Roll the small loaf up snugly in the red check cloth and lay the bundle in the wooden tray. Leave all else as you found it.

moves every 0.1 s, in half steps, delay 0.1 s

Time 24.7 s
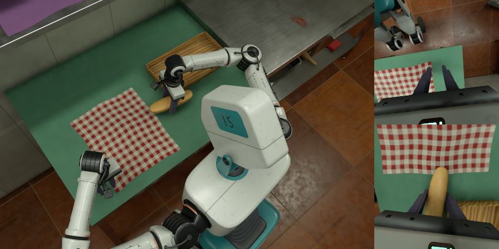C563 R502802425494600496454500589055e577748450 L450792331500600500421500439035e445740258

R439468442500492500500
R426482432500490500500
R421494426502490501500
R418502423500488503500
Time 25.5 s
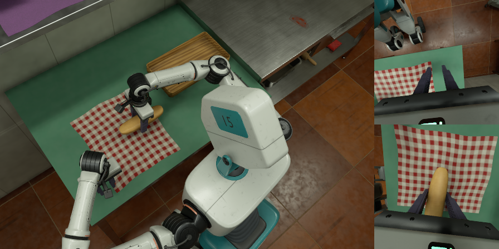C563 R472796396496600496442501582055e543743428 L450792331500600500421500439035e445740258

R452536457
R467540470
R480534483
R489526492500500500500
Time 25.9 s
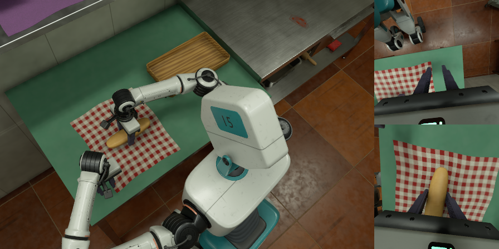C563 R461803386495600496439500580055e534746417 L450792331500600500421500439035e445740258

R495514496
R498508499
hold
hold
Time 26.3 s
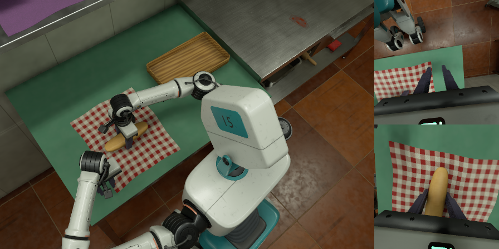C563 R460807385495600496439500580055e532748416 L450792331500600500421500439035e445740258

R502502501500500500533
hold
hold
R500502500
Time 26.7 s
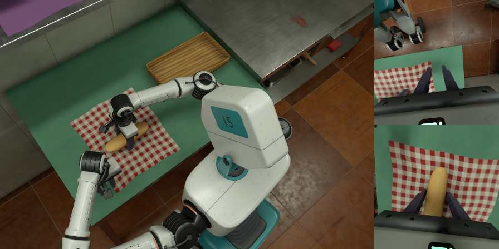C563 R460807385495600496439500580078e533748416 L450793331500600500421500439035e445740258

hold
hold
R500494500
R500484500
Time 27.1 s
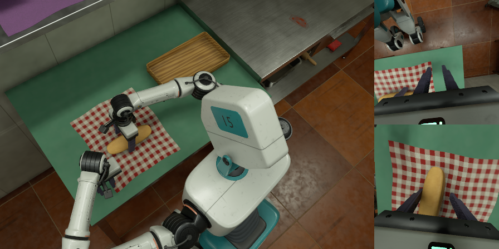C563 R460807385495600496439500580088e533748416 L450792331500600500421500439035e445740258

R500468500500498500497
R503452500
R511444498500490500488
R522448497500480500500
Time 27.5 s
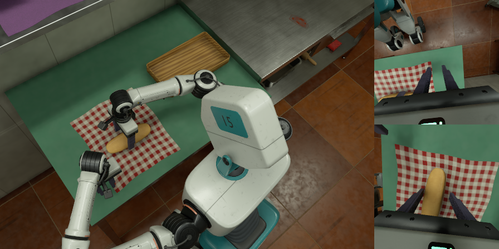C563 R460799385495600496438500579077e533745415 L450792331500600500421500439035e445740258

R537462498501466498492 L502500501
R552484497503452500500 L503502502
R564498495503442500491 L505504506
R571508496503438500500 L507506510
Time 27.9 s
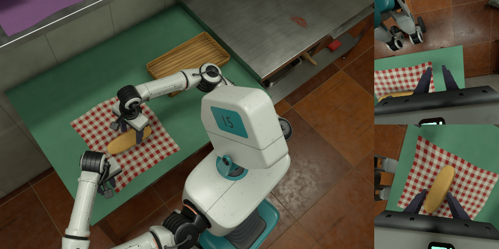C563 R470793384496600496418499557060e536741420 L450793332500600500421500439035e445740258

R574512495502436497492 L509510512
R575512494502434497500 L512512514
R575512494504434498491 L514512515
R574512495504434498500 L514512515
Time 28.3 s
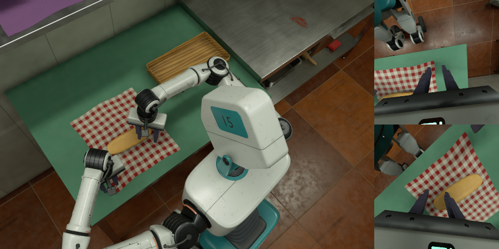C563 R487795383498600498400498505042e546744431 L453795335500600500421500439035e444739261

R574510495502434497493 L512512514
R572510494502434497500e536494529 L512512514
R566512495501440498500e536482525 L512510514
R558510496501448498500e528490519 L509506512
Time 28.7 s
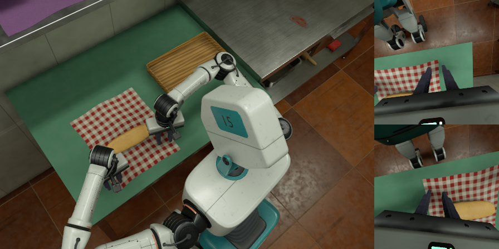C563 R501797382499600499407499463035e551744436 L455797338500600500421500439035e443739264

R544506498502460497500e518500513 L505504506
R528504499501474498500 L502502504500500500500
R515502496501488498500 L502502501
R506500499
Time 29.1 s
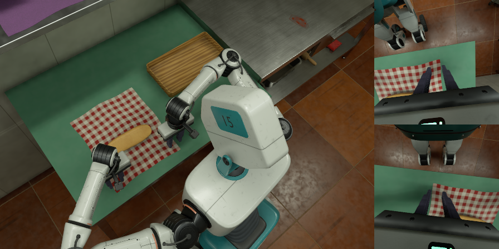C563 R510799381500600500420500440035e556743439 L456798339500600500421500439035e443738266

hold
R500500500500500500500
hold
hold
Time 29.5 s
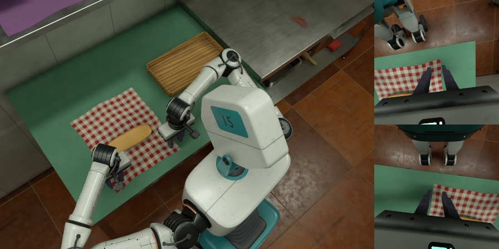C563 R510799381500600500421500439035e556743439 L456798339500600500421500439035e443738266

R502508497 L502508497
R507518490498500499500 L506518492
R510528483 L511530486
R510536480 L512538481
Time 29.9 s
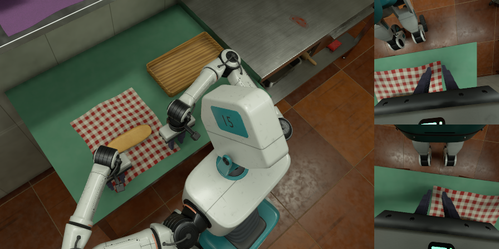C563 R511801380501600500421500439035e555744439 L457801338500600500420500439035e443739265

R508536483 L512538484
R506532489 L507532490
R504522495 L504522495
R503514500 L501512498
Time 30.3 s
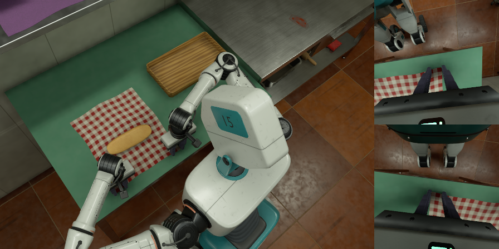C563 R513809376501600500421500439035e554748439 L459809335500600500420500439035e443742262

L500506500
hold
hold
R500506500498500499490 L500506500500500500490
R498506499498500499490 L502506501499500502490
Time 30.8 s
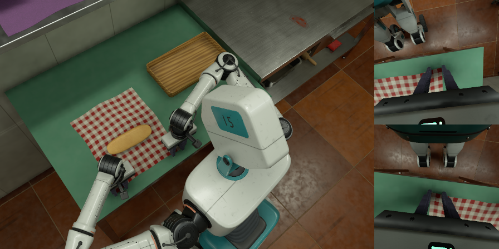C563 R513809376500600500421500439035e554749439 L459809335500600501421500439035e443743262

R497506498500500500490 L503504502497500500490
R495504496500500500492 L505504504
R492504494498500499490 L503504502500500500490
R490504493498500499490 L506504505500500500500
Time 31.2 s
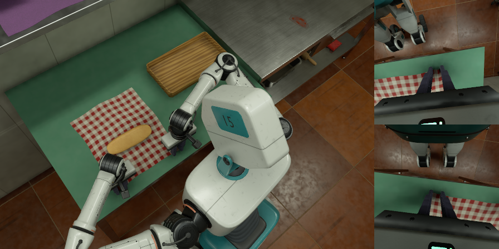C563 R512809376500600500421500439025e554748439 L460809336500600500421500439016e443743263

R489504492 L506506505498500499492
R490506493500500500492 L510506507498500499493
R490506493500500500493 L508506506
R491504496500500500495 L510504507
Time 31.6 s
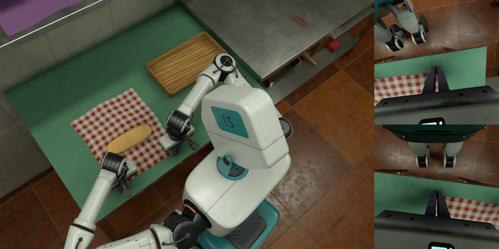C563 R510809375500600500421500439004e552748437 L462809337500600500421500439008e442742264

hold
hold
hold
hold
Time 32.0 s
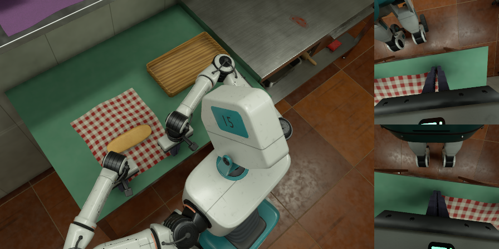C563 R510809374500600500421500439001e551748436 L462809337500600500421500439008e442742265

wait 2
R496494502498498499500 L499494504500504500500
R495478506498494499500 L497478508500506500500
R491456516500490500500 L488454513500510500500
R488438523500488503500 L480438520500512500500
R479430534500486500500 L472430531500514500500
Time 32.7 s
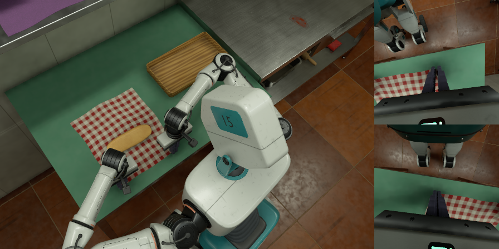C563 R509804376501600500423500436001e551746437 L461804339499600500418500443008e442740266

R472430544500486500500e518448499 L463430542500516500500
R462438554500486500500e520444497 L456438552500514500500e500466547
R453448562500490500500e516450495 L452450561500510500500e500468557
R446470572500494500500e508472496 L446470569e498476563
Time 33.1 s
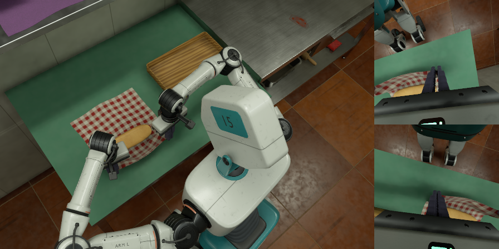C563 R501788386501600499431500427001e556734436 L452788349500600500412500452008e442732278

R444492575e501494498 L443492572500502500500
R446518572 L444518571
R451538566 L449538564
R460554553 L459556552
